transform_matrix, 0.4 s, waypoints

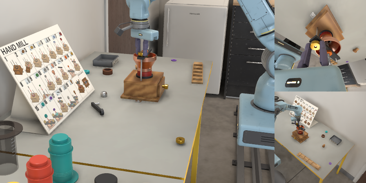R 571 51 947, 0 0 -100, 88 -47 0, 24. Base. Camera 230 1432 1312, 23 -91 -35, -97 -25 2
matrix: 0.470 0.883 -0.004 0.571 0.883 -0.470 -0.001 0.051 -0.003 -0.003 -1.000 0.947; gripper: 0.024
base: 0.000 0.000 0.000

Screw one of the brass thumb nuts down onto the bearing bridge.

matrix: 0.979 0.202 0.000 0.564 0.202 -0.979 -0.004 0.044 -0.001 0.004 -1.000 0.948; gripper: 0.017
